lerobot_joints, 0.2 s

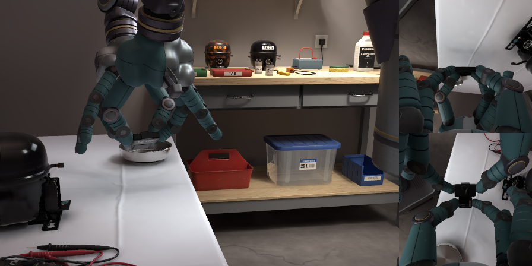R joints 43 44 -15 97 41 43 -58, 526 -566 131, 27 43 -86, 86 -51 2, 30, tips 0 -31 231, 37 125 232, 0 28 233, -37 125 232. L joints -50 87 -18 59 38 49 171, 550 -522 146, -21 -36 -91, 87 -49 -1, 52, tips 0 42 231, 37 -153 216, 0 -39 234, -37 -156 213. Torso joints 231. Camera 1230 107 359, -79 -57 -23, -58 81 1
{"right_j1.pos": 43.0, "right_j2.pos": 43.9, "right_j3.pos": -15.1, "right_j4.pos": 97.3, "right_j5.pos": 41.4, "right_j6.pos": 43.1, "right_j7.pos": -58.0, "right_grip.pos": 15, "right_thumb_x.pos": 0.0, "right_thumb_y.pos": -30.7, "right_thumb_z.pos": 230.7, "right_index_x.pos": 36.8, "right_index_y.pos": 124.7, "right_index_z.pos": 232.3, "right_middle_x.pos": 0.0, "right_middle_y.pos": 27.7, "right_middle_z.pos": 233.5, "right_ring_x.pos": -36.8, "right_ring_y.pos": 124.7, "right_ring_z.pos": 232.3, "left_j1.pos": -49.8, "left_j2.pos": 87.1, "left_j3.pos": -18.1, "left_j4.pos": 58.6, "left_j5.pos": 38.4, "left_j6.pos": 48.7, "left_j7.pos": 171.3, "left_grip.pos": 26, "left_thumb_x.pos": 0.0, "left_thumb_y.pos": 42.0, "left_thumb_z.pos": 231.1, "left_index_x.pos": 36.8, "left_index_y.pos": -153.3, "left_index_z.pos": 216.1, "left_middle_x.pos": 0.0, "left_middle_y.pos": -38.7, "left_middle_z.pos": 233.6, "left_ring_x.pos": -36.8, "left_ring_y.pos": -156.2, "left_ring_z.pos": 213.3, "t1.pos": 230.8}

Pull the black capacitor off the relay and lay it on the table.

{"right_j1.pos": 43.0, "right_j2.pos": 43.9, "right_j3.pos": -15.1, "right_j4.pos": 97.3, "right_j5.pos": 41.5, "right_j6.pos": 43.0, "right_j7.pos": -57.9, "right_grip.pos": 8, "right_thumb_x.pos": 0.0, "right_thumb_y.pos": 6.7, "right_thumb_z.pos": 213.1, "right_index_x.pos": 36.9, "right_index_y.pos": 124.6, "right_index_z.pos": 232.3, "right_middle_x.pos": 0.0, "right_middle_y.pos": -29.3, "right_middle_z.pos": 201.5, "right_ring_x.pos": -36.9, "right_ring_y.pos": 124.6, "right_ring_z.pos": 232.3, "left_j1.pos": -49.7, "left_j2.pos": 86.8, "left_j3.pos": -18.0, "left_j4.pos": 58.9, "left_j5.pos": 38.4, "left_j6.pos": 48.7, "left_j7.pos": 171.1, "left_grip.pos": 18, "left_thumb_x.pos": 0.0, "left_thumb_y.pos": 2.0, "left_thumb_z.pos": 215.1, "left_index_x.pos": 36.9, "left_index_y.pos": -145.0, "left_index_z.pos": 222.4, "left_middle_x.pos": 0.0, "left_middle_y.pos": 20.3, "left_middle_z.pos": 205.7, "left_ring_x.pos": -36.9, "left_ring_y.pos": -146.3, "left_ring_z.pos": 220.7, "t1.pos": 230.8}
